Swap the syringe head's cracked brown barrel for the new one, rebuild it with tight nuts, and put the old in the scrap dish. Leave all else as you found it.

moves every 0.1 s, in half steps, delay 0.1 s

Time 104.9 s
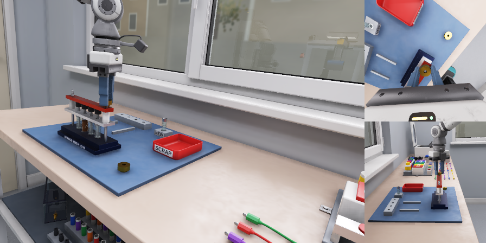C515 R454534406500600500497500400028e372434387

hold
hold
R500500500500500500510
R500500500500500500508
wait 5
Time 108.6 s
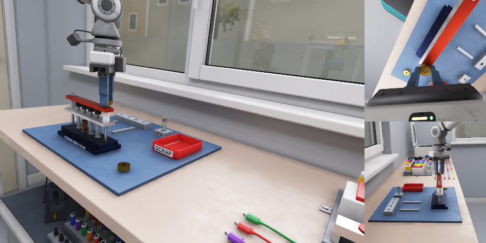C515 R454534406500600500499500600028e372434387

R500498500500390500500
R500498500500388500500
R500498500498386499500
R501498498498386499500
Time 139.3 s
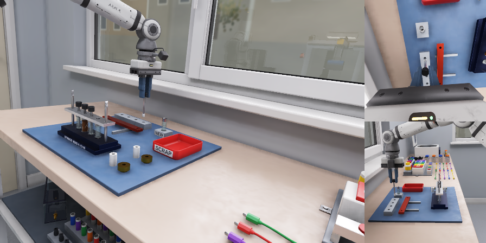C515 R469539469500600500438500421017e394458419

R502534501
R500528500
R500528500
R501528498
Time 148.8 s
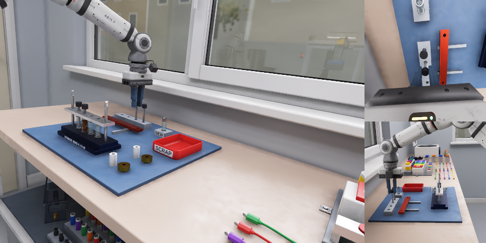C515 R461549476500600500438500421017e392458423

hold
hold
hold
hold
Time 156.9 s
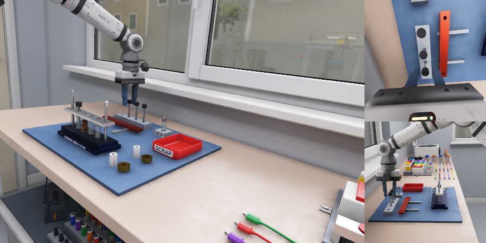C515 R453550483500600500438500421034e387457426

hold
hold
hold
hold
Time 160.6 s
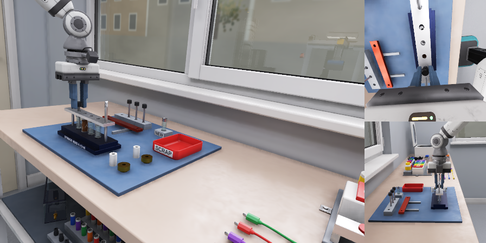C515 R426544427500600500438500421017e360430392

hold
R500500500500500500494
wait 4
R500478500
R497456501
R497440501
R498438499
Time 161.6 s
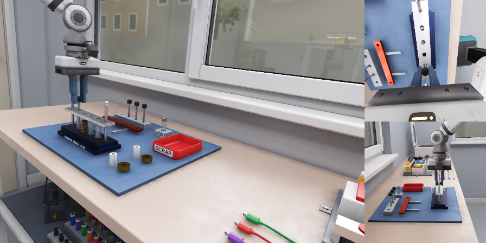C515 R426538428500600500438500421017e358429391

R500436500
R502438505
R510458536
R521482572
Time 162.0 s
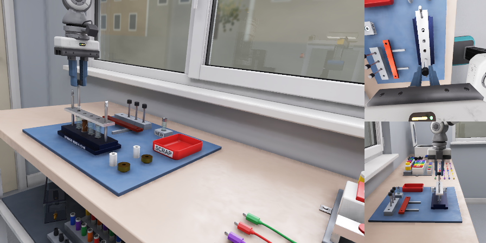C515 R426526428500600500438500421017e352427388

R530508600
R532520610
R533528613
R534528615
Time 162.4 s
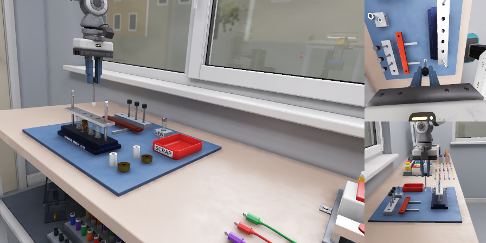C515 R432527448500600500438500421017e361431397

R534530615
R532528615
R532530615
R531528612
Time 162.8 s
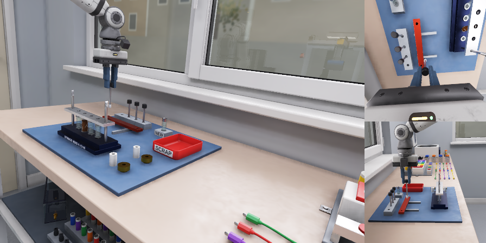C515 R439533471500600499438499421017e372439411

R528526600
R523520579
R514510546
hold
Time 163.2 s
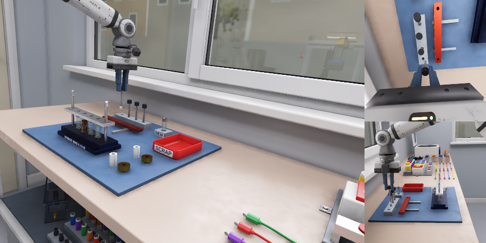C515 R444538489500600500438500421017e380451425

hold
hold
hold
R501518498
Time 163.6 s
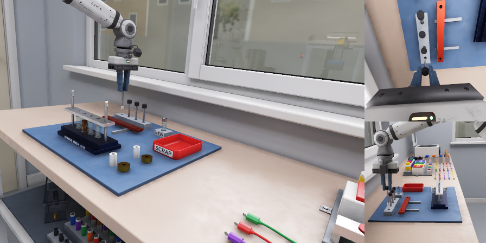C515 R444538490500600500438500421017e381452426

R503536499
R503542499
R501532498
R499526497
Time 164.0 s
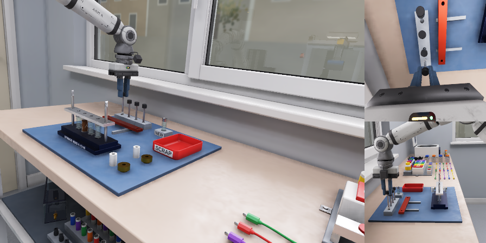C515 R445544490500600500438500421017e382454427

R500528500
R502524501
R500514500
hold
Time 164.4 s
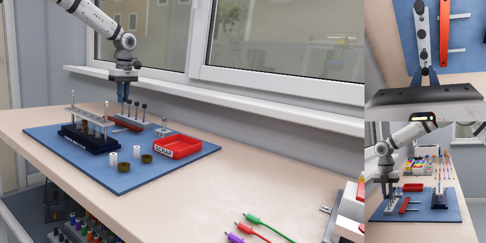C515 R444549490500600500438500421017e383455428

hold
hold
R500502500499500502517
hold
hold
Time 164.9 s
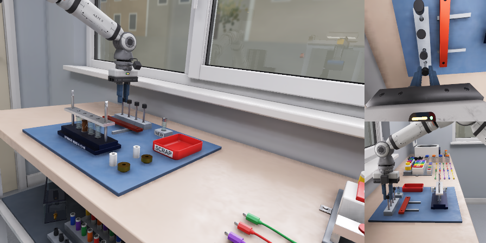C515 R444549490500600500438500421017e383455428

hold
hold
hold
hold
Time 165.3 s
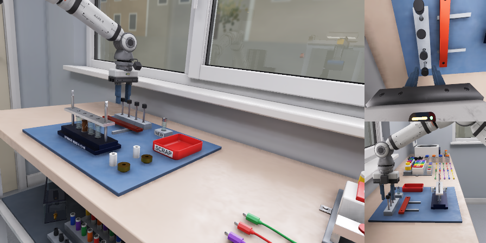C515 R444550490499600500438500421034e384456429

hold
hold
hold
R498478499
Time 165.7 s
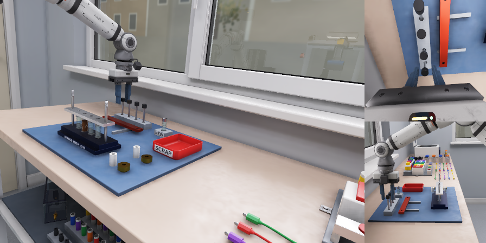C515 R444550490499600500438500421034e384456428

R499458493500500500518
R496454467
R493468435
R489484406
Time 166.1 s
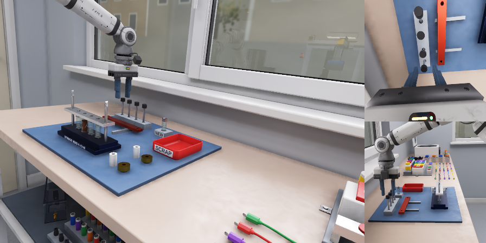C515 R444544488500600500438500421041e382453426

R488494395
R487502390
R487504390
R486504389498500499500
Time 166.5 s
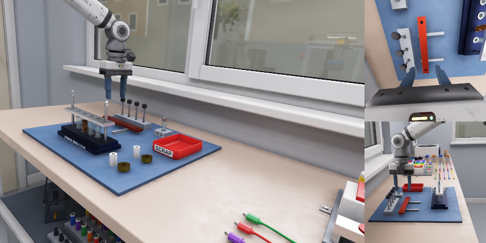C515 R442542468499600500438500421052e377443414

R486502389
R487502390
R489502391
R487504390
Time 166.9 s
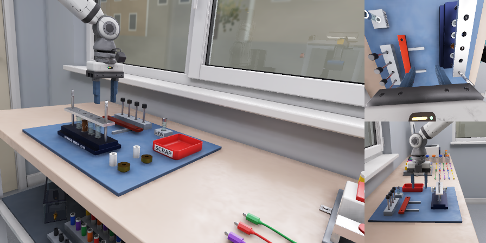C515 R439543446500600500438500421052e372436402

R488504393
R489504406
R492504428
R495502458
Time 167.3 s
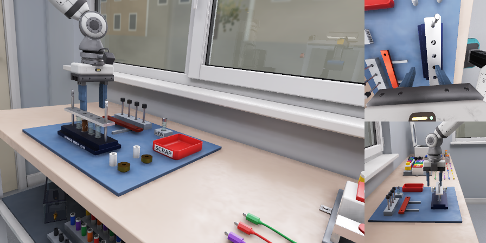C515 R437543425500600500438500421052e367432393

hold
hold
hold
hold
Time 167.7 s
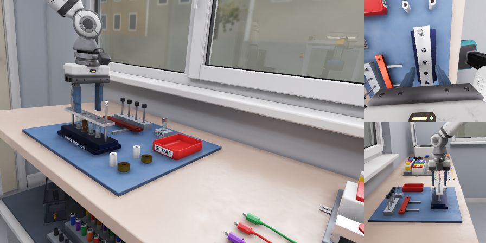C515 R436544420500600500438500421052e366431391

R498518499
R498534499
R498532499
R500518500
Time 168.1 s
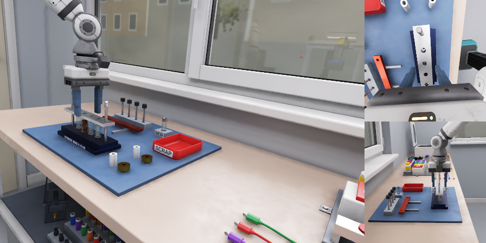C515 R436547419500600500438500421052e367432391

hold
hold
hold
R500498500500500500460
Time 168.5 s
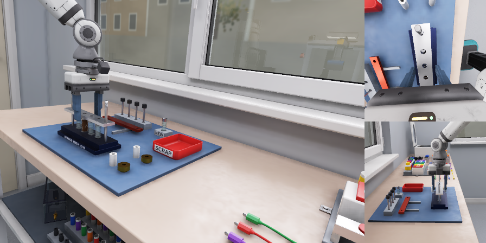C515 R436549419500600500438500421052e369433392

R500498500500500500460
R500500500500500500460
R500500500500500500460
R500500500500500500464
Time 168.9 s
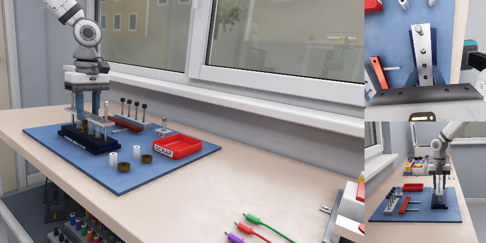C515 R436549420500600500438500421036e368433392

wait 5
R500478500
R500456500
R498438499
R498434499
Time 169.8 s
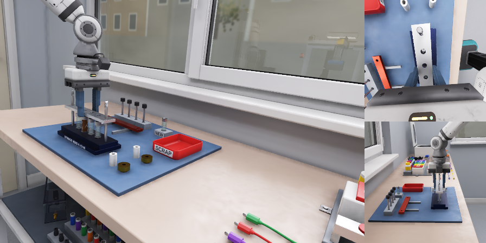C515 R436545420500600500438500421035e366432391

R500432500
R500438504
R504464529
R507498556
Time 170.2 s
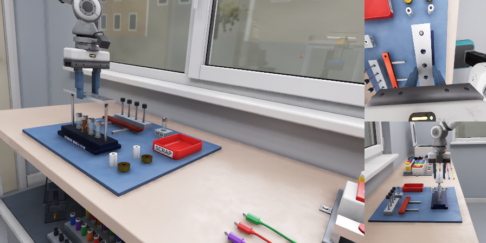C515 R436532420500600500438500421035e360429389

R510538578
R510566582
R512580583
R512584583
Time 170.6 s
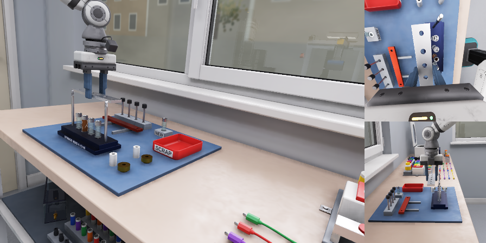C515 R438538433500600499438499421035e366432395

R510586582
R509586575
R508584554
R505576531
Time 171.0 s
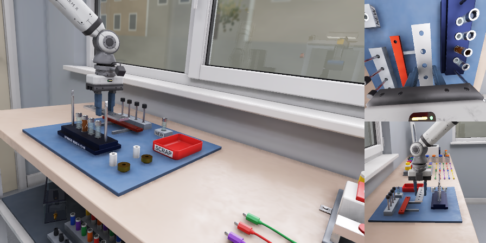C515 R440555449499600499438499421035e377441407

R503552512
R500526504
R500508500
hold
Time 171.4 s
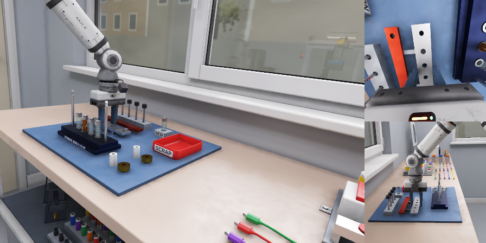C515 R441566453500600500438499421035e383446413

hold
R500502500500500500517
hold
hold
hold
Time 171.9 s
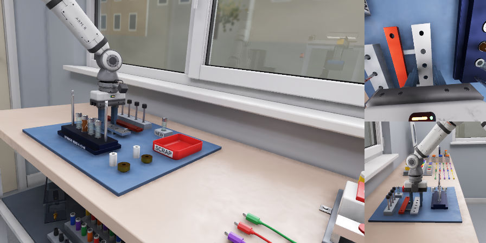C515 R441566453500600500438500421040e383446413

hold
hold
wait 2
R501484498
R500464496500500500482
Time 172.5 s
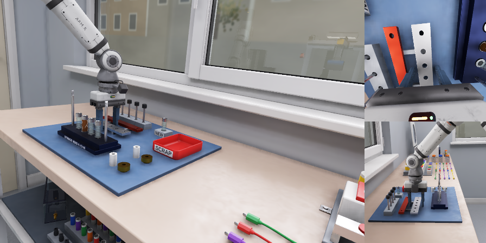C515 R441566453500600500438500421052e383446413

R494438480
R487424461
R483422437
R480432420
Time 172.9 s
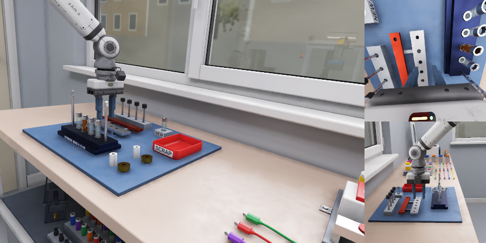C515 R439554448500600500438500421034e378441408

R478452406
R476472400
R478490410
R481500427
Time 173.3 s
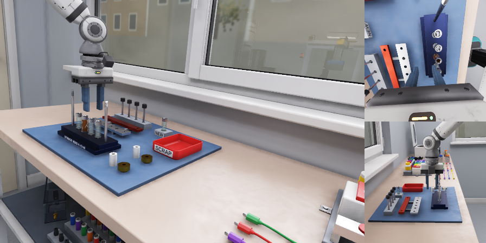C515 R435546430500600500438500421034e368433396

R489502457
hold
hold
hold
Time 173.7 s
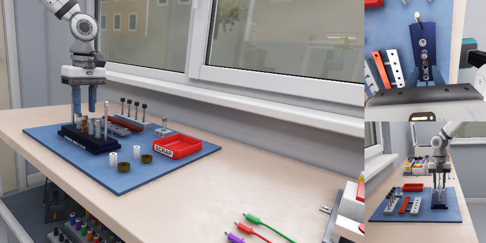C515 R433546422500600500438500421034e365431392

hold
R500518500
R500536500
R500534500
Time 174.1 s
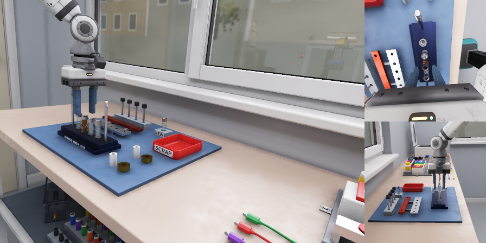C515 R433548422500600500438500421034e365431392

R500518500
R498504499
hold
hold
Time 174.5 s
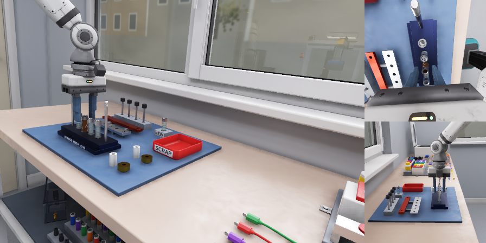C515 R433551422500600500438499421034e368433393

R500500500500500500480
hold
hold
hold
hold
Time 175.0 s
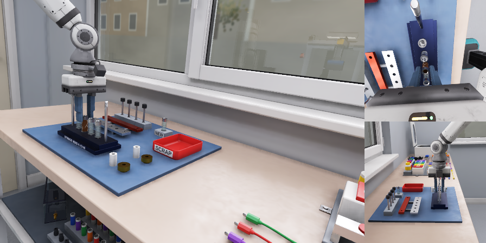C515 R433552422500600500438499421018e368433393

hold
R500498500501500498496
hold
hold
hold
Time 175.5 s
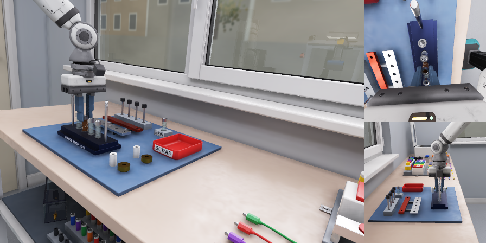C515 R433551422500600500438500421017e367432393

R500478500
R503452499
R518428504
R536424508
R560440513
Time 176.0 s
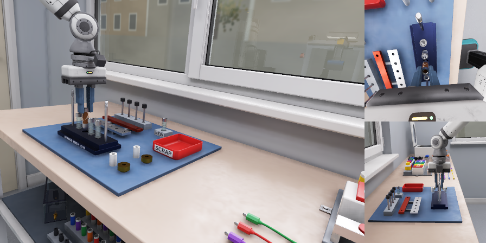C515 R434543422501600500438500421017e364431391

R577468514
R591502518
R599528520
R599540520
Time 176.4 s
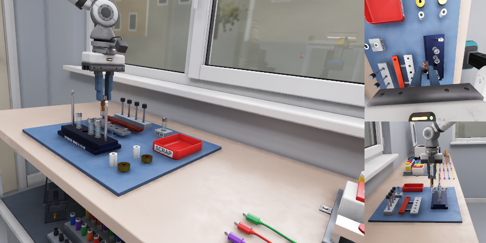C515 R448536425500600500438500421017e372434394

R599542520
R598540522
R593544519
R568554514
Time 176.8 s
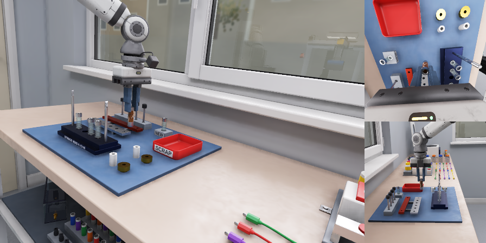C515 R468544430500600500438500421017e389446399

R539560507
R514546502
R503524499
R500508500
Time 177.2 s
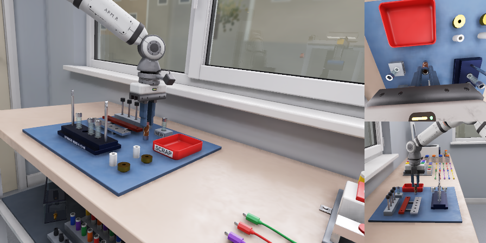C515 R478555432500600500438500421017e399455402

hold
hold
hold
R498500499500500500517
hold
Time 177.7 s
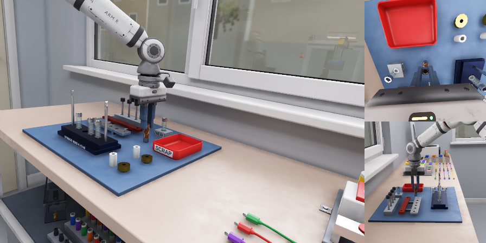C515 R478556432500600500438500421017e399455402

hold
R500498500
hold
hold
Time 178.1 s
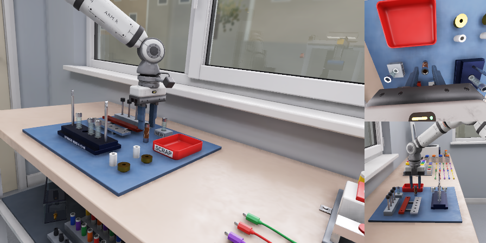C515 R478556432500600500438500421034e399455402

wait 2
R500486500
R502472505
R514464526
R531470552
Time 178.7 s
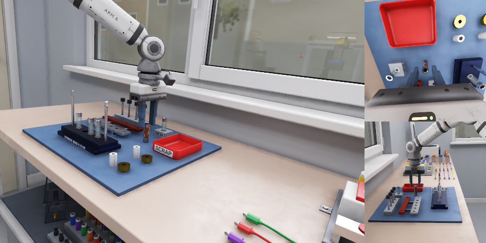C515 R478553432500600500438500421034e399454402

R544484576
R547498584
R542504575
R535504558
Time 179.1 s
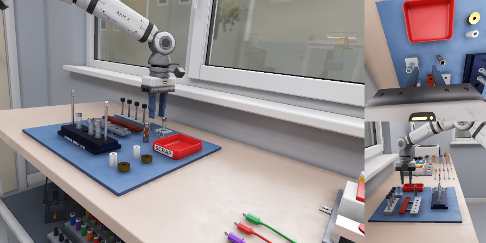C515 R485549445500600500438500421034e404462409

R520502532
hold
R499500502
hold
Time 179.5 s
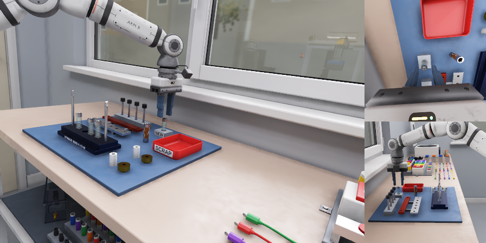C515 R490550453500600500438500421034e408470413

hold
R502518501
R504534502
R504536502
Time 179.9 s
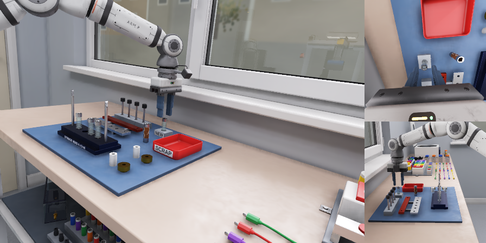C515 R490551453500600500438500421034e408470413

R502518501
R500504500
hold
R500500500500500500478
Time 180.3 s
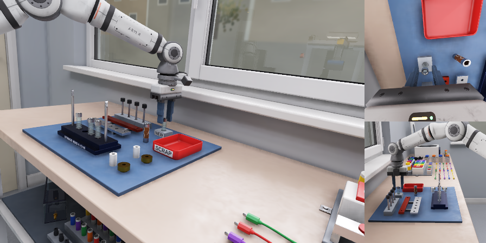C515 R490556453500600500438500421034e409472414

hold
hold
hold
hold
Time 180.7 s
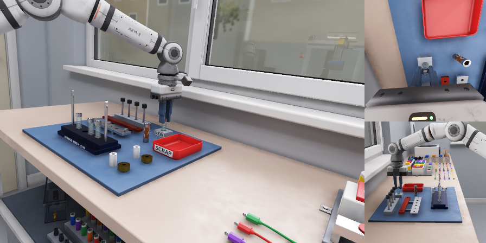C515 R490556453500600500438500421017e409472414

hold
R500500500500500500494
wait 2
R500474500
R495450497
R468438483
R437450466
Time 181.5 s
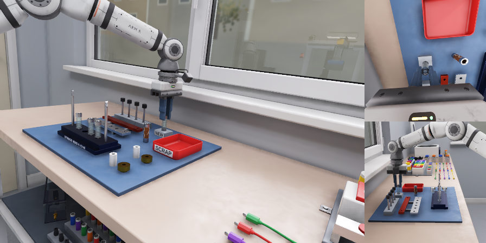C515 R490551453500600500438500421017e408471414

R410466451
R398478445
R395484442
R395484442
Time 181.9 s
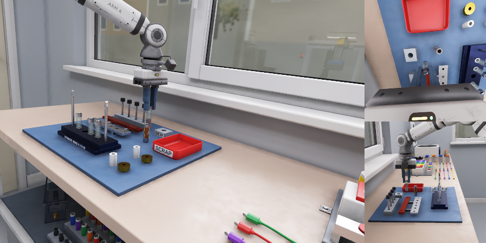C515 R475544445501600500438501421017e395453407

R393484441
R392484443
R394484444
R398486445
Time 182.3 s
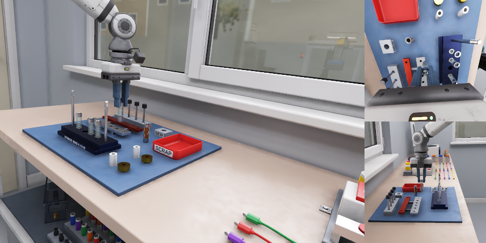C515 R453541433501600500438501421017e378438398

R408488450
R427490459
R458494476
hold
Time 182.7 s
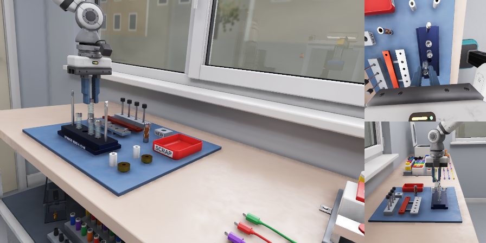C515 R435538423501600500438501421017e362430391

R500500500
hold
hold
R500516500
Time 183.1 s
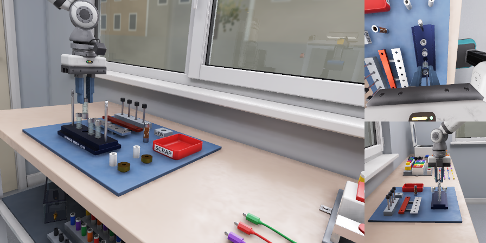C515 R433538422500600500438500421017e361430390

R500534500
R500546500
R498542499
R498534499
